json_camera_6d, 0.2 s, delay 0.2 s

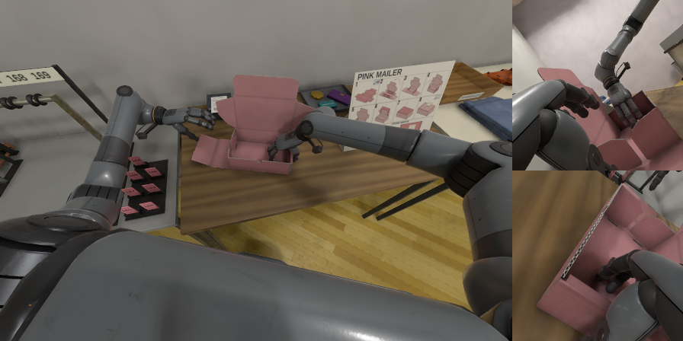R 117 -50 703, 11 53 84, -98 -9 18, 74, tips 17 8 124, 29 102 123, 6 96 123, -16 87 121. L -208 -146 652, 67 42 61, -74 34 58, 89, tips 19 -2 125, 29 -106 123, 6 -107 125, -18 -108 121. Base. Head 12 58. Camera 1371, 0 -53 -85
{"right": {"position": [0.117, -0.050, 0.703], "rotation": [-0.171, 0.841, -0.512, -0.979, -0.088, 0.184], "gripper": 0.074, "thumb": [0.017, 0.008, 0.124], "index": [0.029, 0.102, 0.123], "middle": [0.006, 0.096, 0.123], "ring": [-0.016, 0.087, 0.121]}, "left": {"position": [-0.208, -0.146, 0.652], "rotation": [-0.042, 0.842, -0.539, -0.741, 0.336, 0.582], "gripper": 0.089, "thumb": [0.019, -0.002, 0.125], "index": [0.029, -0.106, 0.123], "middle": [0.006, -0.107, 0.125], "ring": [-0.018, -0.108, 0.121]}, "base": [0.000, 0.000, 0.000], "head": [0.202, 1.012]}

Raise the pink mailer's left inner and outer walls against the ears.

{"right": {"position": [0.127, -0.036, 0.719], "rotation": [-0.174, 0.833, -0.525, -0.968, -0.046, 0.248], "gripper": 0.058, "thumb": [0.017, 0.011, 0.124], "index": [0.028, 0.092, 0.125], "middle": [0.006, 0.088, 0.125], "ring": [-0.016, 0.087, 0.121]}, "left": {"position": [-0.239, -0.123, 0.701], "rotation": [-0.050, 0.836, -0.546, -0.734, 0.340, 0.588], "gripper": 0.096, "thumb": [0.017, 0.012, 0.122], "index": [0.030, -0.107, 0.124], "middle": [0.006, -0.108, 0.124], "ring": [-0.018, -0.107, 0.121]}, "base": [0.000, 0.000, 0.000], "head": [0.202, 1.012]}
